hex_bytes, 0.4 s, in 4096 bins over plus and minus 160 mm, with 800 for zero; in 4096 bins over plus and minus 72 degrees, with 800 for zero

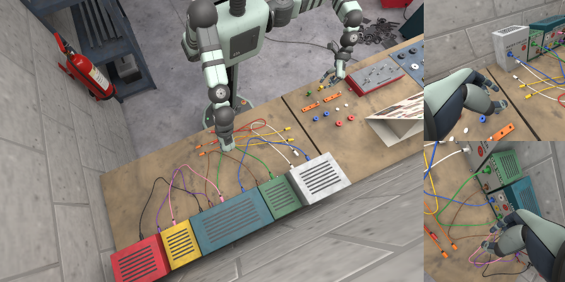R -15 772 279, -35 89 29, 45 43 -78, 12, tips 12 22 104, 12 57 105, 6 36 62, -8 34 55. L 475 841 591, -55 81 -21, -34 1 94, 12, tips 12 -22 104, 13 -57 105, 6 -36 62, -8 -34 55. Base. Camera 1092, -7 93 35, 100 8 0

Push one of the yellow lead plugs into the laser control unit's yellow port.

8017FC800800800800D9D8008008008008008008008008008008008008018047FF800800800D898008008008008008008008008008008008006D0B0F805
